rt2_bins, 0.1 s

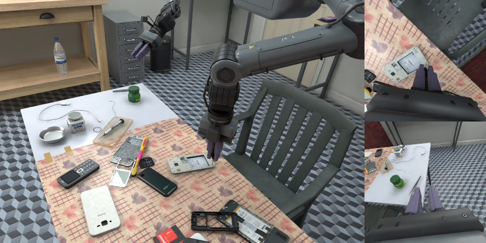R 454 -265 120, 77 28 -58, 35 -94 0, 22. L 416 369 50, 0 0 -100, -63 78 0, 10. Base. Camera 782 882 579, -37 -74 -56, -91 41 5

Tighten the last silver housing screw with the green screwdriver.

0 128 128 128 128 128 128 195 127 128 128 128 128 128 255 128 128 128
